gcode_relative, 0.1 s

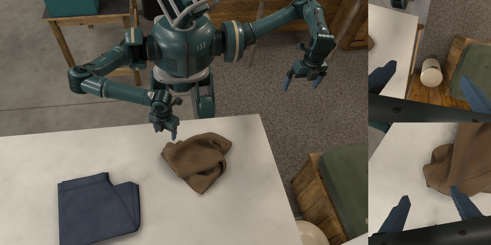R 408 -120 145, -1 0 -100, 58 82 0, 70. L 348 420 294, 0 0 -100, 0 100 0, 110. Base. Camera 1025 -117 1086, -57 7 -82, 12 99 0

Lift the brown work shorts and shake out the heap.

T1 G91 G1 X-0.3 Y-0.1 Z-18.7
